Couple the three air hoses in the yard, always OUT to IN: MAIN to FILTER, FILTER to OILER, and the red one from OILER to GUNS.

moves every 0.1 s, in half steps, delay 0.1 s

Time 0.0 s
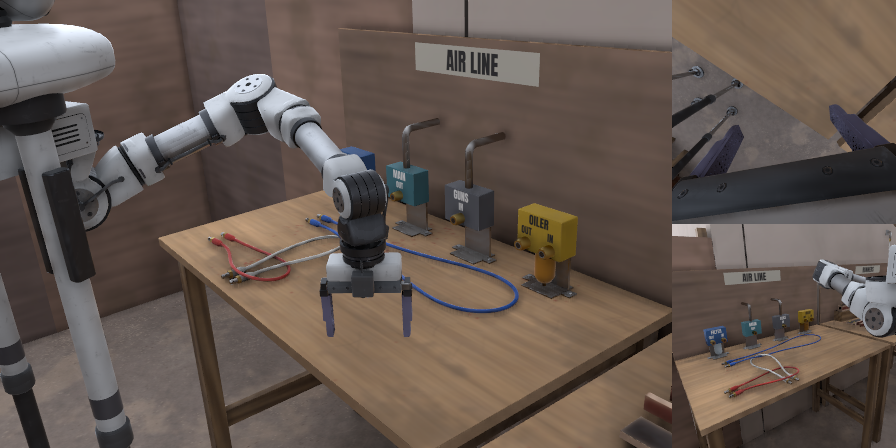C522 R503644478500600500599500488110e459564554

hold
R499494508502506500500
R498484522504518498500
R497472538506534497500e489500531
R498464550508550497500e486508543
R498462552512560497500e489516541
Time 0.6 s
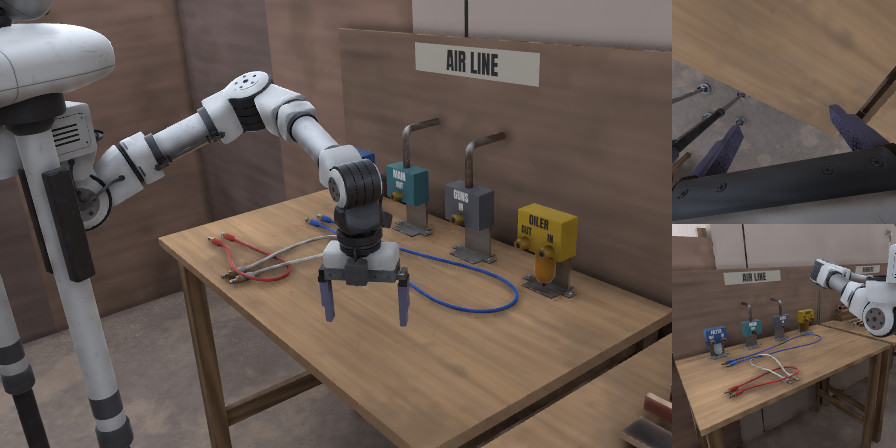C522 R502640482501600503597500474110e458563557

R498462550514564497500e489514535
R498466546514562499500e486500529
R498468544516562499500
R498470542516562501500
R497470540518562504500
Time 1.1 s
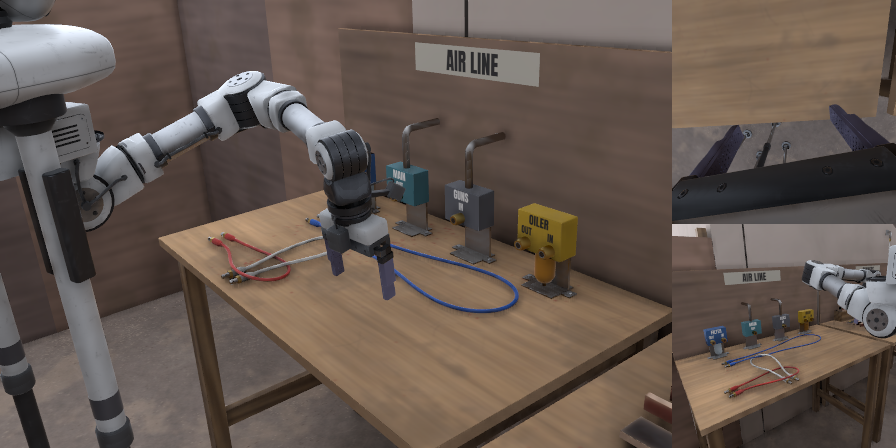C522 R502630496508599513563505422110e454564566

R497472538518562504500e490504521
R499472538520562506500e494516524
R499472538519562508500e490504519
R499472538521562508500
R499472536521560508500
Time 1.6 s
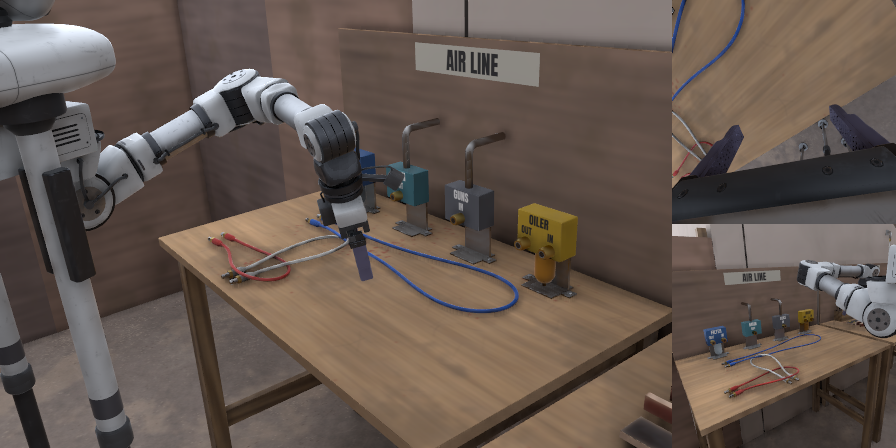C522 R501622507514596523509522403110e451564572

R499472536521560510500
R499472538523560512500
R499472538523558512500
R499472538525558514500
R497470538527558516500
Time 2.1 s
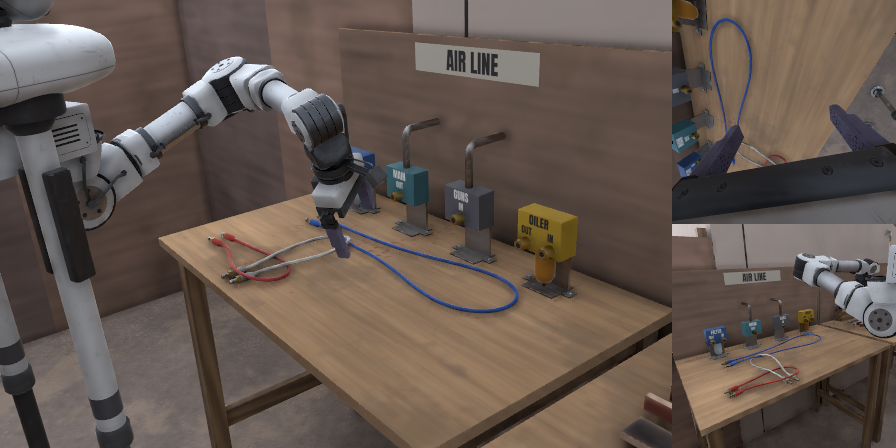C522 R501614517521592533455539420110e445558576

R499470540527556516500
R499468540527556518500
R496468542526556520500
R498466546526556520500
R498462550528554520500
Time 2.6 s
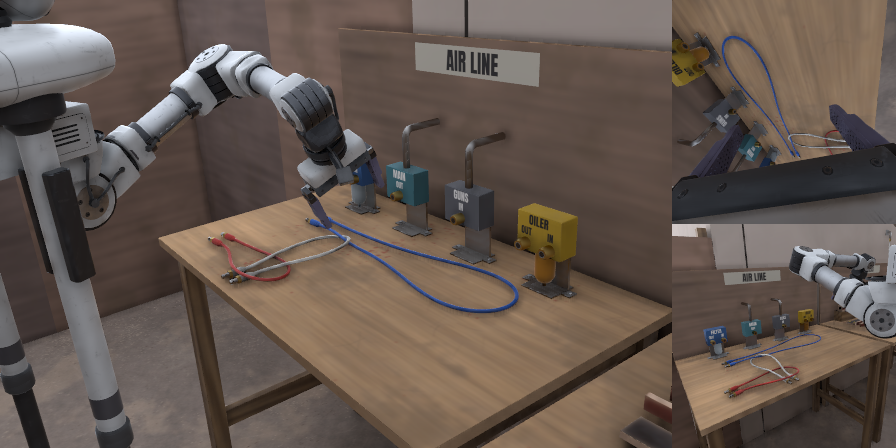C522 R500607527526587542419543460110e439552579

R498458552530552521500
R496462548527544518500e474496522
R497468540519532516500e486518527
R500482528511518511500e494520520
R501492512506508504500e499510508
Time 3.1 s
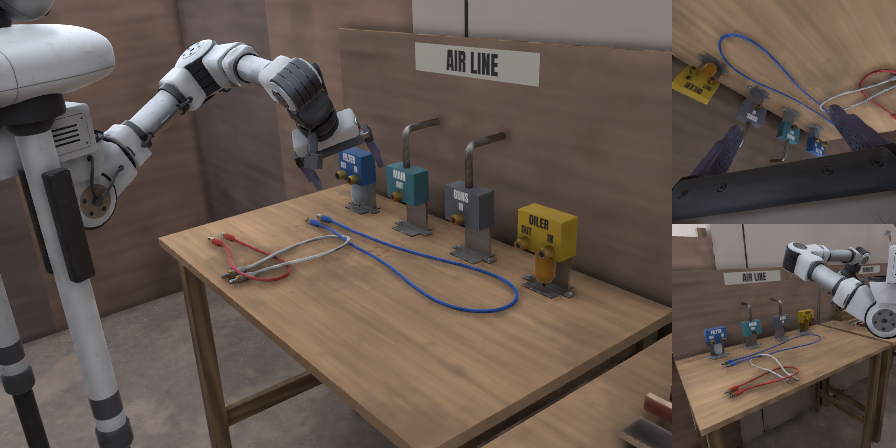C522 R500596540531581549405530510110e432550586

hold
hold
R498502502500500500460
R489510511500500500460
R478522522502504502460
